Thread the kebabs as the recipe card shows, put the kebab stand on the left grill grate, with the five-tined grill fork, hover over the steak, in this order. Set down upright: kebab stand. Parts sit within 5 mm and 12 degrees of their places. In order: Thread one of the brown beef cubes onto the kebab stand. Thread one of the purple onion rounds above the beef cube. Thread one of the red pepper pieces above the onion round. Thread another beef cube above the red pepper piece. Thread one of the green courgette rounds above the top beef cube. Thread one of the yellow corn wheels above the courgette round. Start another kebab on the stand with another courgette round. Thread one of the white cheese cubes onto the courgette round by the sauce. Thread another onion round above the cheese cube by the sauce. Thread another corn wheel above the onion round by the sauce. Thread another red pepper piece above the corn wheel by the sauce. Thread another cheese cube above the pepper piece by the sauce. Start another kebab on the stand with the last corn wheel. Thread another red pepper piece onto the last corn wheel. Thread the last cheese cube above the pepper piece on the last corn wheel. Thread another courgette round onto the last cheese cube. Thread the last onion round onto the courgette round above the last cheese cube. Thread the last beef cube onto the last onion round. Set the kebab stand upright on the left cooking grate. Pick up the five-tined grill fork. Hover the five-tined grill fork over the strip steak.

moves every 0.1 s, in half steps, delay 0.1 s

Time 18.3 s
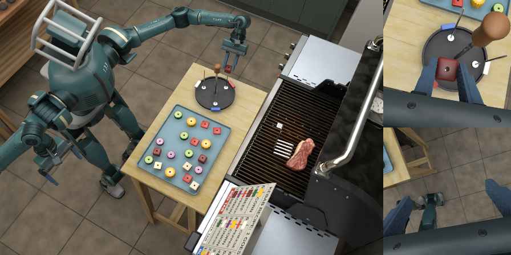C561 R390795371525596484445500417110e318789366 L540827508476583449409500542030e486800566

L500578500
L500586500
L500588500
L501578501
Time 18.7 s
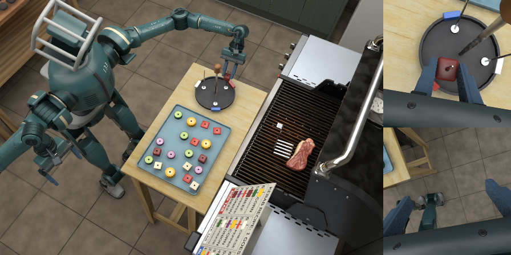C561 R390795371525596484445500417110e318789366 L540845508476582449409500542030e485806568

L501562501
L500540500
L499524499
L500510500
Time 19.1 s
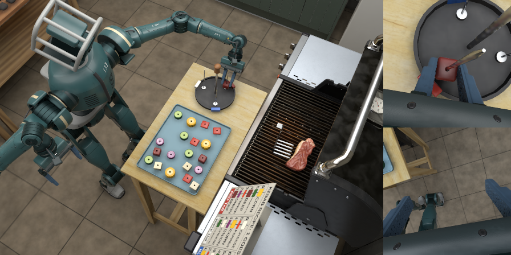C561 R390795371525596484445500417110e318789366 L540857508476582449409500542030e485809568

L500504500
hold
hold
L500500500501500501519
hold
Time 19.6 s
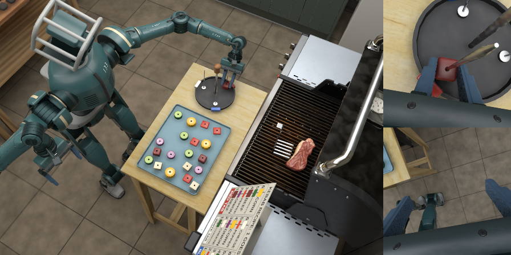C561 R390795371525596484445500417110e318789366 L540858508476582449409499542030e485809567

hold
hold
hold
hold
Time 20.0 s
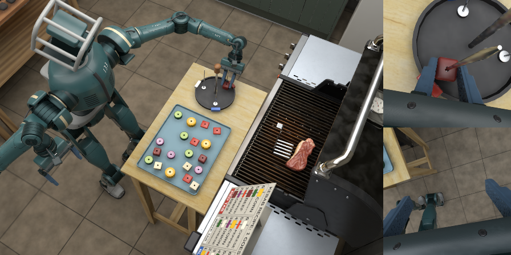C561 R390795371525596484445500417110e318789366 L540858508475583449409499542039e485809567

hold
hold
L502494507
L506484517
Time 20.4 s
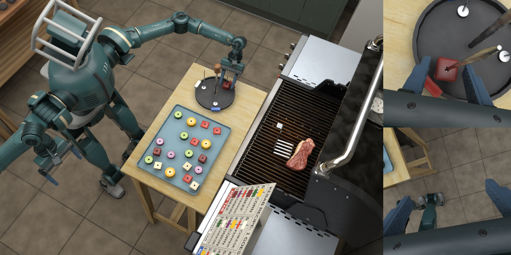C561 R390795371525596484445500417110e318789366 L540858508475583449409499542049e485809567

L512472528
L515460539e503478500
L507444545
L485428544
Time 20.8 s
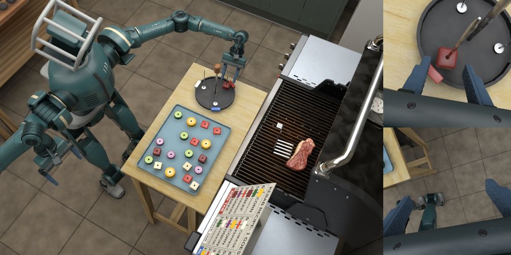C561 R390795371525596484445500417110e318789366 L543848516475582449409499542049e485805568

L464418535
L445420519500500500500
L432426501
L425434486
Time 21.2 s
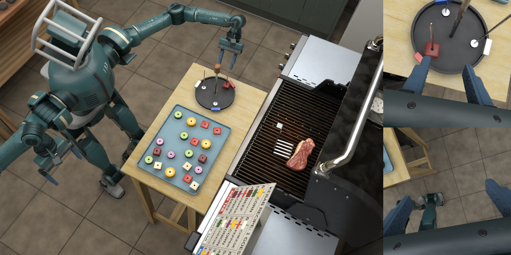C561 R390795371525596484445500417110e318789366 L534833522476583449409499542049e477801579

L422446469
L418456455
L421470444
L424480432
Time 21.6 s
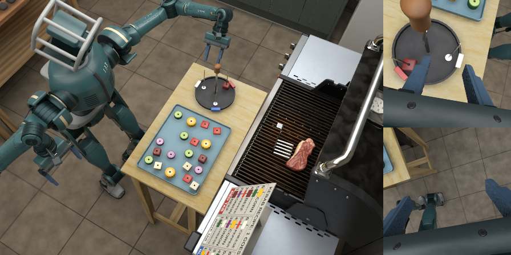C561 R390795371525596484445500417110e318789366 L517822514476583449409500542049e472801585

L432492426
L438502418499500501500
L445512413
L452520412e522496477
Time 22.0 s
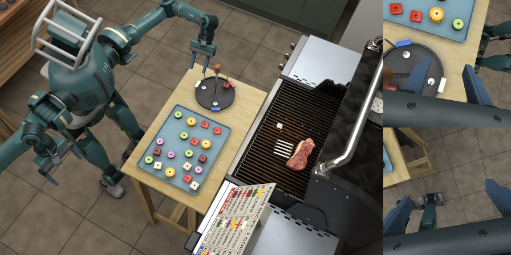C561 R390795371525596484445500417110e319789366 L500821496476583449409500541049e473801583

L457526409e529490467
L463528409e535496461
L467534410
L470538410
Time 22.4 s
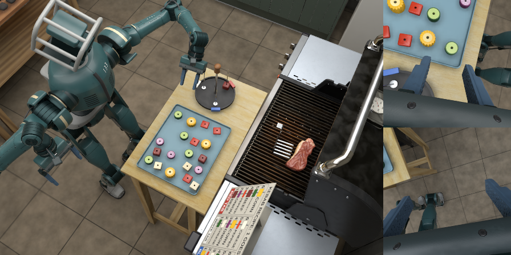C561 R390795371525596484445500417110e318789366 L491828476476583449409499542049e481800574

L473540407
L478542407
L481542410
L481544410500498500500e531506424
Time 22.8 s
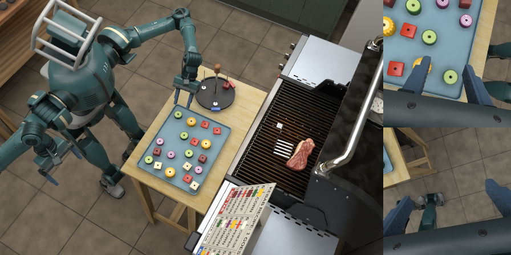C561 R390795371525596484445500417110e318789366 L486835458476583449409499542049e489802558

L481544407e528504419
L484542407499498499500
L483542408
L481540407
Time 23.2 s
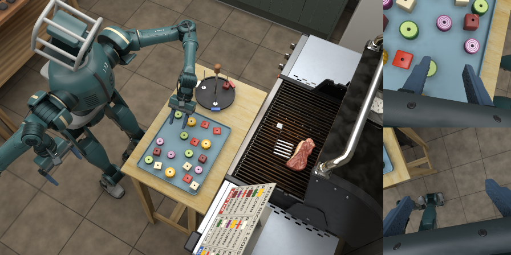C561 R390795371525596484445500417110e318789366 L480846436477583449409499541049e494804539

L483534414
L483528425
L485520441
L488514458
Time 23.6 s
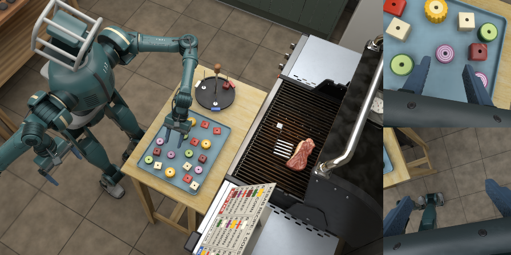C561 R390795371525596484445500417110e318789366 L476852419477583449409500541049e495806523

L491508475
hold
hold
hold
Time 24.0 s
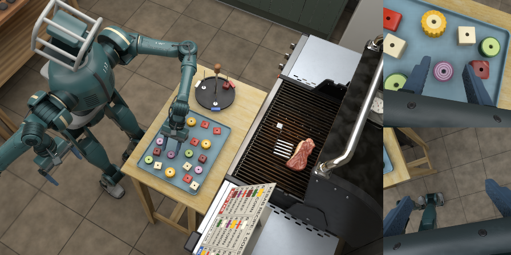C561 R390795371525596484445500417110e318789366 L474854416477583449409500541049e494807520

hold
L501512499
L500524500
L500530500
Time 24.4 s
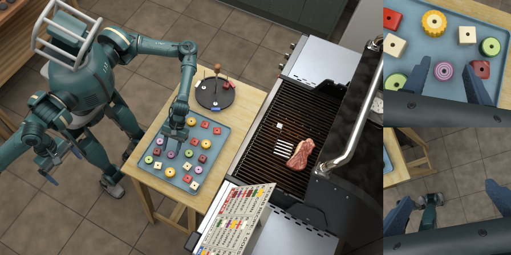C561 R390795371525596484445500417110e318789366 L474856416477583449409500541049e494808520

L501530501
L500526500
L500520500
hold
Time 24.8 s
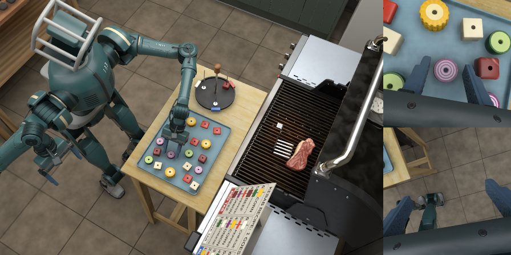C561 R390795371525596484445500417110e318789366 L474862416477583449409500541049e494811519

L500502500
hold
hold
L500500500500500500495
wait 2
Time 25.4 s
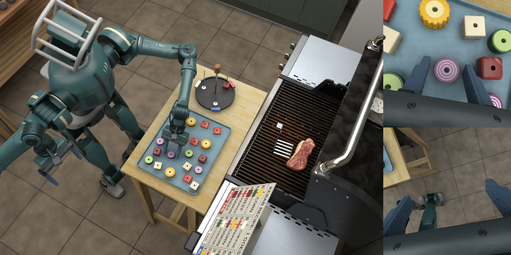C561 R390795371525596484445500417110e318789366 L474862416477583449409500541045e494811519

L500500500500500500495
hold
L500500500500500500495
hold
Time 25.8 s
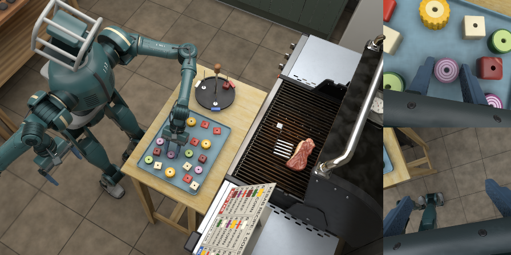C561 R390795371525596484445500417110e318789366 L474862416477583449409500541038e494811519

L500500500500500500495
L500494500
L500486500500500500495
L503474503e501482501
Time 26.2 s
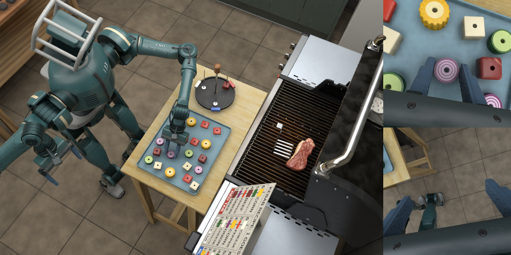C561 R390795371525596484445500417110e318789366 L474860416477583449409500541037e494810519

L509458505e503472508
L522450518
L546456536
L563458550
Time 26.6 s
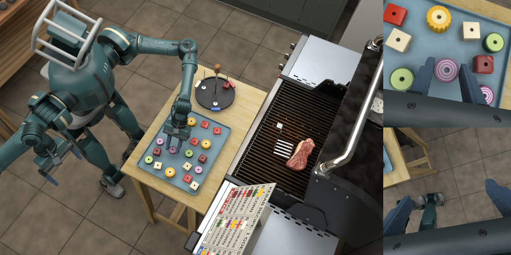C561 R390795371525596484445500417110e319789366 L482850421477583448409500541037e495805524

L568460557
L571460559
L571462559
L571460559
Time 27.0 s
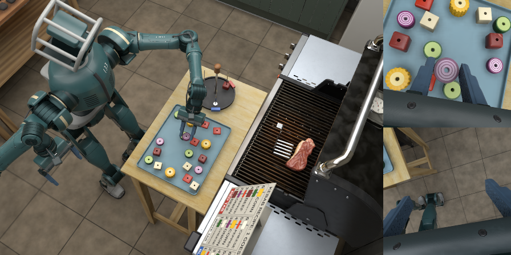C561 R390795371525596484445500417110e319789366 L496842432477583448409500541037e495804535

L572460564
L571462565
L566462564
L566462567e495482526
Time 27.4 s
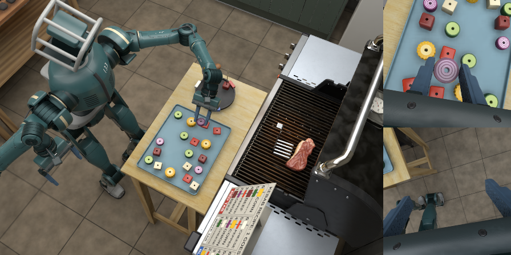C561 R390795371525596484445500417110e319789366 L513832448477582448409500541037e494801543

L564462567500502500500e496480518
L564464569
L561466570
L559466574
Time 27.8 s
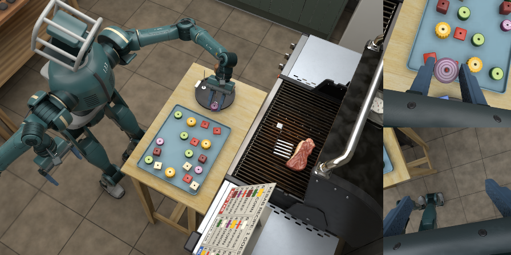C561 R390795371525596484445500417110e319789366 L526825461476582448409500542037e493798547

L557468577
L553470581
L547472587
L539480590
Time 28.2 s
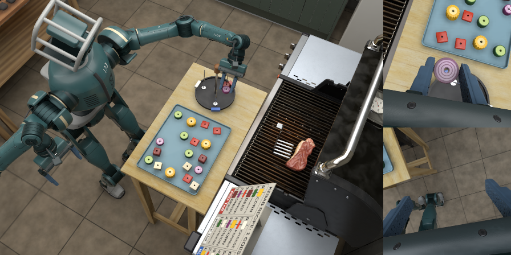C561 R390795371525596484445500417110e319789366 L539818482476582448409500542037e492795549

L530488596
L520498597
L512508597
L506514592
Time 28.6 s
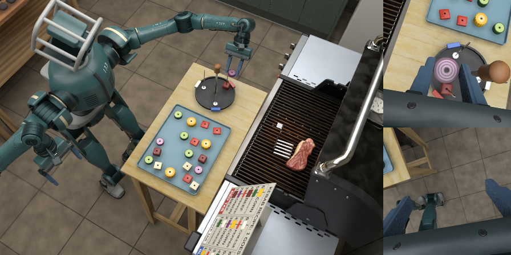C561 R390795371525596484445500417110e319789366 L544818503476582448409500541037e490795556

L503518581
L503518561
L501514542
L501508525
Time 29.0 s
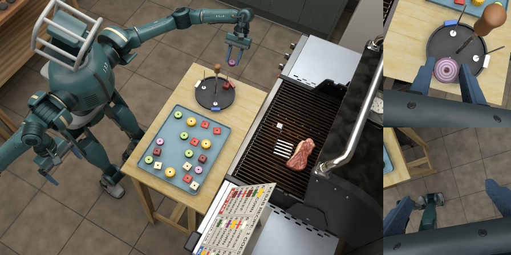C561 R390795371525596484445500417110e319789366 L544821515476582449409500541037e487797562

hold
L500502503
hold
hold
L493500482e499496504
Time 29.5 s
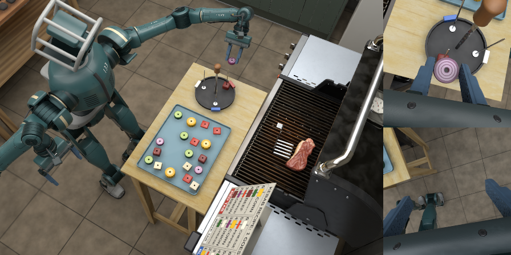C561 R390795371525596484445500417110e319789366 L544821516476582449409499541037e487797563

L485500466e499496507
L482500464
L485502466500500500500
L493508479
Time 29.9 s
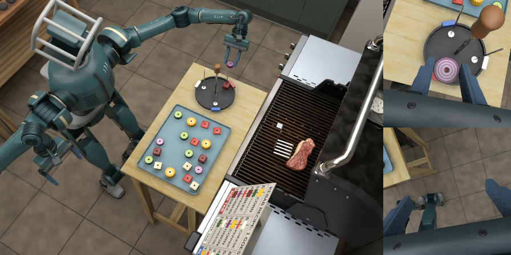C561 R390795371525596484445500417110e318789366 L541822510476583449409499541037e486797564

L496512490
L497518497
L500526500
L501540501
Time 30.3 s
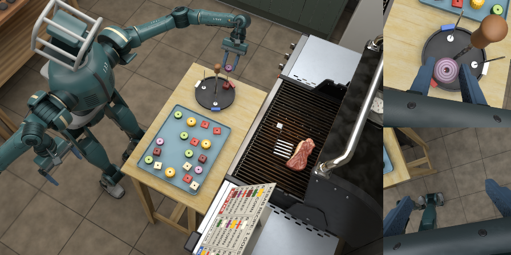C561 R390795371525596484445500417110e318789366 L540826508476583449409499541037e486799565

L500556500
L500576500
L500586500
L501580501
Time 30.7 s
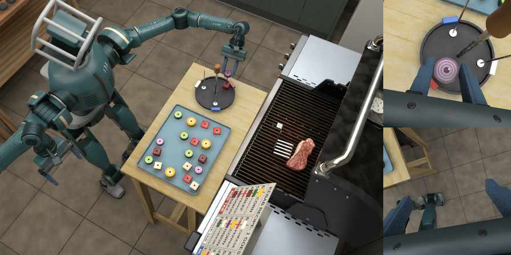C561 R390795371525596484445500417110e318789366 L540842508476582449409499542037e485804567

L501568501
L500548500
L500530500
L500514500
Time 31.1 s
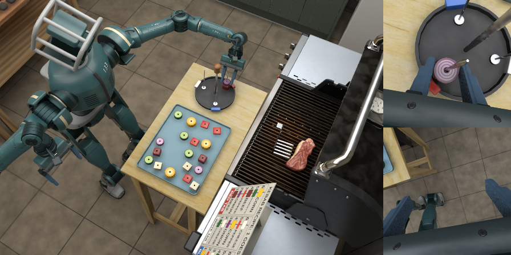C561 R390795371525596484445500417110e318789366 L540853508476582449409499542037e485807568

hold
hold
L500500500500500500510
hold
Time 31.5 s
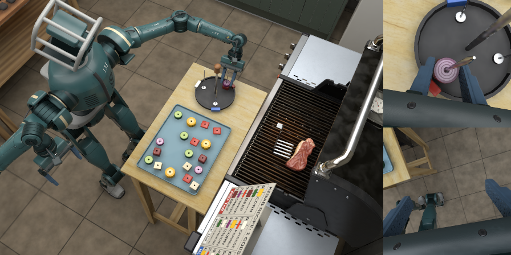C561 R390795371525596484445500417110e318789366 L540853508476582449409499542038e485808568

hold
hold
L502494507
L506484517
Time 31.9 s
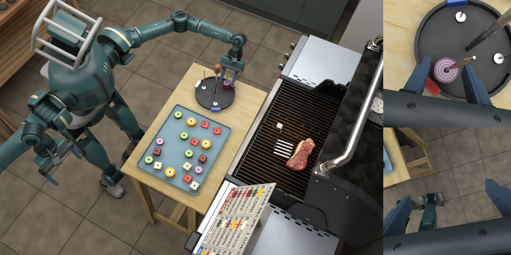C561 R390795371525596484445500417110e318789366 L540853509476582449409499542047e485807568

L515470528500498500500
L523458536500494500500
L536444526500486500500
L554432502500476500500
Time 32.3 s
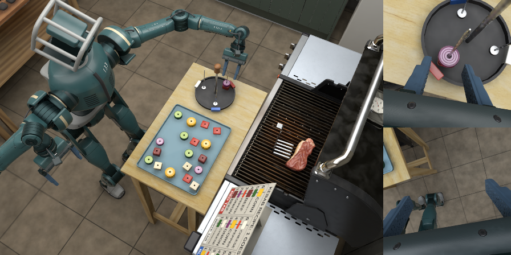C561 R390795371525596484445500417110e318789366 L546844515479582447407499536047e486805566

L562432468500470500500
L557440438501466501500
L542454416501464499500e516470460
L522472405501464499500e507480481
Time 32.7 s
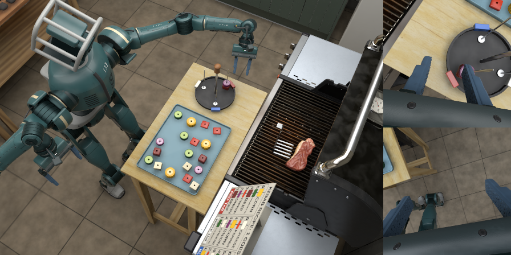C561 R390795371525596484445500417110e318789366 L557831503493583445401499512047e490798555

L504486404500462500500e503496497
L488498403499462499500
L476508407499464499500
L466514412499464499500
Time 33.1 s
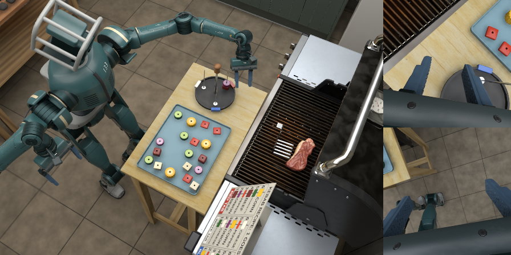C561 R390795371525596484445500417110e318789366 L554830479511583445402500481047e490798556

L457518417499462499500
L452522423499462501500
L446524426499464501500
L442528428500464500500
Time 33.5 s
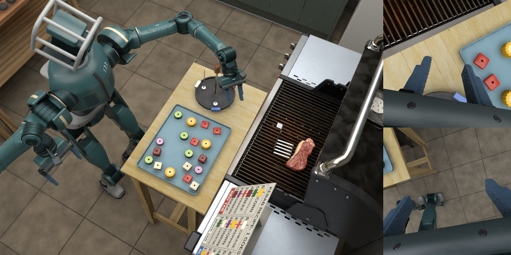C561 R390795371525596484445500417110e318789366 L544835464525583450410501457047e490798555

L436532431500462500500e509490470
L434534433499464501500e511490463
L429534435499464501500e513496452
L427536438499464501500e514498439
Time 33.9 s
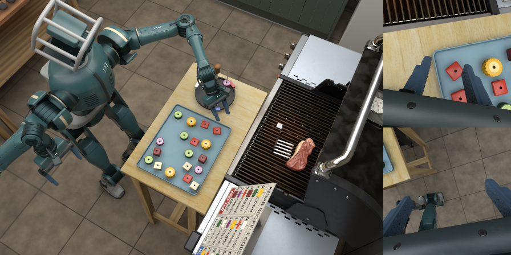C561 R390795371525596484445500417110e318789366 L529842449538582458425501434047e493797547

L425538442500466500500
L423536445500468500500
L425534451499472501500
L434530459499476501500
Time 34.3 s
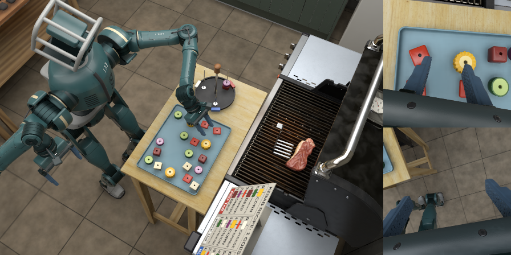C561 R390795371525596484445500417110e318789366 L512850438547582468442501418047e495798530

L447522469500482500500
L460514478500488500500
L477510489
L490504496500498500500
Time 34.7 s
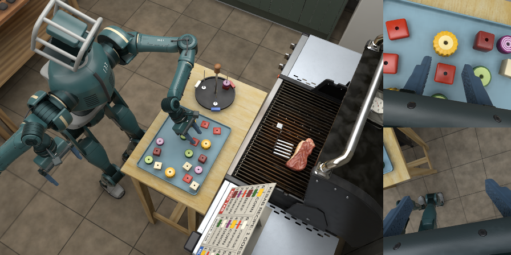C561 R390795371525596484445500417110e318789366 L503853433551582473451501413047e494799521

hold
hold
hold
L501512501
L501526501
